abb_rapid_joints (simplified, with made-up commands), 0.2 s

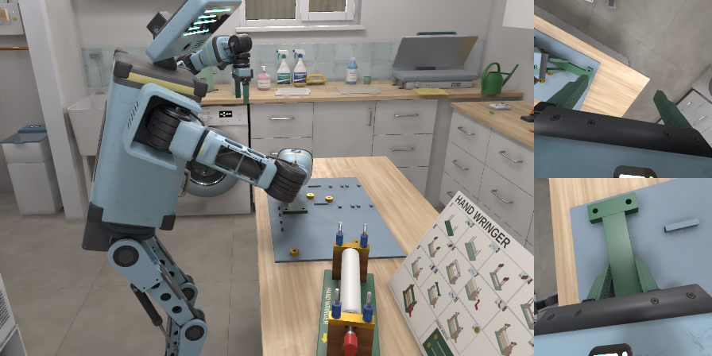R joints 80 21 -86 89 -111 46 -9, 495 47 24, 16 58 -80, 96 -26 0, 40. L joints 122 63 -79 117 -72 108 -122, 388 304 335, 0 0 -100, 0 100 0, 110. Torso joints 470. Base. Camera -57 -1338 689, 29 88 -38, 95 -32 -1
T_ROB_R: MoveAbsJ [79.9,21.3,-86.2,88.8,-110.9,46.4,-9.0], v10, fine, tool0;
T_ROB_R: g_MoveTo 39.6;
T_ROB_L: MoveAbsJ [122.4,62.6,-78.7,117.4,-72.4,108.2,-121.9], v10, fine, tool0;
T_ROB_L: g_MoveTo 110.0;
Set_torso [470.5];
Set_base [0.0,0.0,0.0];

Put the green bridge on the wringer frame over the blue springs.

T_ROB_R: MoveAbsJ [80.7,22.7,-85.7,91.1,-110.6,47.5,-8.1], v80, fine, tool0;
T_ROB_R: g_MoveTo 0.0;
T_ROB_L: MoveAbsJ [122.4,62.6,-78.7,117.5,-72.4,108.2,-121.8], v10, fine, tool0;
Set_base [0.0,0.1,0.0];
